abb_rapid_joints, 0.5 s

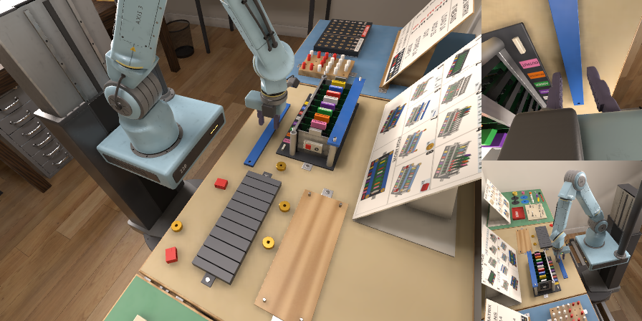R joints -6 27 21 132 -31 28 130, 400 143 42, 0 0 -100, -100 1 0, 35. Torso joints 460. Base. Camera 632 -383 567, -37 53 -76, 88 46 -11
MoveAbsJ [-6.0,27.2,20.6,132.1,-30.8,27.8,129.9], vmax, fine, tool0;
g_MoveTo 35.3;
Set_torso [459.7];
Set_base [0.0,0.0,0.0];

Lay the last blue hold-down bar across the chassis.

MoveAbsJ [-9.7,30.5,16.5,133.1,-32.1,22.3,134.1], vmax, fine, tool0;
Set_base [0.0,0.2,0.0];
